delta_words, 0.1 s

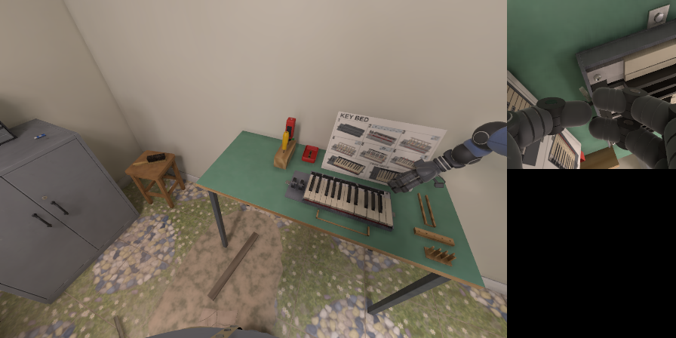R 607 643 563, -59 80 12, -58 -32 -75, 0, tips 0 -11 159, 15 10 160, -15 9 159. Base. Camera 704, -1 69 73, 100 1 0

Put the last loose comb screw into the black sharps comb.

R left 16 up 1 away 7 tipaway 1 cw 1 tipleft 8t500502499i500499499m500500500 B500500500
